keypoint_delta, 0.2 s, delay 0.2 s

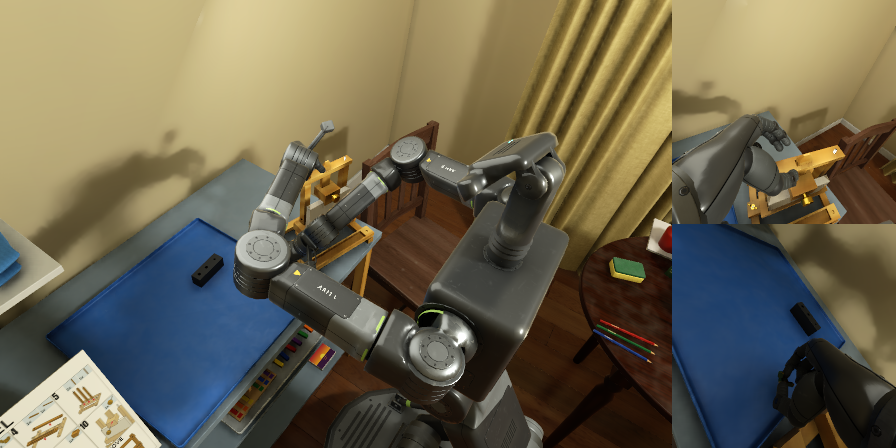R -79 1102 843, 0 100 1, -100 0 6, 1, tips 18 34 106, 18 57 108, 6 45 62, -10 42 56, -22 42 51. L 2 807 1003, 49 77 42, 65 0 -76, 37, tips 15 -21 124, 24 -73 125, 6 -73 125, -10 -40 66, -21 -39 60. Base. Camera 1137, 5 72 70, 100 -7 0

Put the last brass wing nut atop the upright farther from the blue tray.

R500500500496500500505500500t499503499i501495498m500500500r500500500l501499500 L499500499503501496498501503t500500500i500500500m500500500l501500500 B500500500
